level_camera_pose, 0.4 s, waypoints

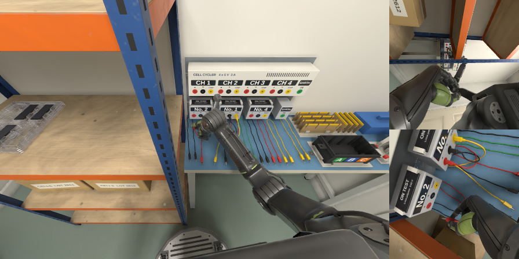R 1 524 478, -70 52 49, 65 74 16, 0, tips 15 37 124, 16 57 126, 6 45 63, -10 43 56, -22 42 51. L -217 561 -60, 75 -66 5, -7 -15 -99, 10, tips 15 -34 125, 21 -59 126, 4 -59 126, -13 -60 122, -28 -62 109. Base. Head -9 49. Camera 608, 0 75 66, 100 0 0
R500631369430552549565574516000t500500500i500500500m500500500r500500500l500500500 L446640235575434505493485401010t500500500i500500500m500500500r500500500l500500500 B500500500 E500500

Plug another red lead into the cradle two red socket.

R500633382439545565559581500000t502512496i502487496 Li500499500m500499500
